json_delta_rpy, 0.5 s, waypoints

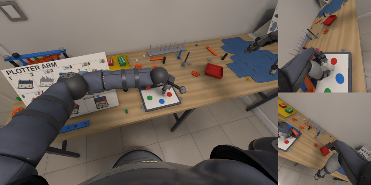R 379 -479 1128, 0 0 -100, 100 0 0, 96, tips 15 -12 123, 21 106 124, 4 106 125, -13 107 122, -28 104 102. L 472 -215 868, 1 0 -100, -69 73 0, 31, tips 15 -23 124, 23 -70 125, 6 -70 126, -10 -41 64, -21 -39 58. Base. Camera 121 -10 1395, 55 -8 -83, -14 -99 0

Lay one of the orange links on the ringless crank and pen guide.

{"right": {"position": {"x": 0.0, "y": 0.1, "z": 0.1}, "thumb": {"thumb_x": 0.0, "thumb_y": 0.1, "thumb_z": 0.0}}, "left": {"position": {"x": -0.4, "y": -0.7, "z": 51.4}, "rotation": {"roll": 0.0, "pitch": 0.4, "yaw": 0.0}, "thumb": {"thumb_x": 0.1, "thumb_y": -0.1, "thumb_z": 0.0}, "index": {"index_x": -0.2, "index_y": -0.2, "index_z": 0.0}, "middle": {"middle_x": 0.0, "middle_y": -0.1, "middle_z": 0.0}, "ring": {"ring_x": 0.0, "ring_y": 1.0, "ring_z": 1.6}, "little": {"little_x": 0.5, "little_y": -0.1, "little_z": 1.0}}}
